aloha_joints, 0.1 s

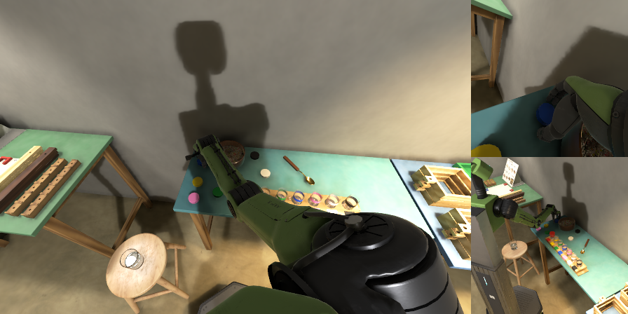R joints 39 2 51 -53 3, 695 -182 21, 0 0 -100, 100 -7 0, 60, tips 15 9 124, 24 84 125, 6 84 125, -10 40 66. Torso joints 749. Base. Head -30 49. Camera 118 -39 701, 57 -33 -75, -50 -87 0
[0.678, 0.038, 0.888, -0.920, 0.052, 0.63, 0.015, 0.009, 0.124, 0.024, 0.084, 0.125, 0.006, 0.084, 0.125, -0.010, 0.040, 0.066, 0.749, 0.000, 0.000, 0.000, -0.525, 0.855]

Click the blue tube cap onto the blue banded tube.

[0.680, 0.038, 0.868, -0.899, 0.052, 0.54, 0.015, 0.014, 0.124, 0.024, 0.079, 0.125, 0.006, 0.079, 0.125, -0.010, 0.040, 0.066, 0.749, 0.000, 0.000, 0.000, -0.523, 0.855]
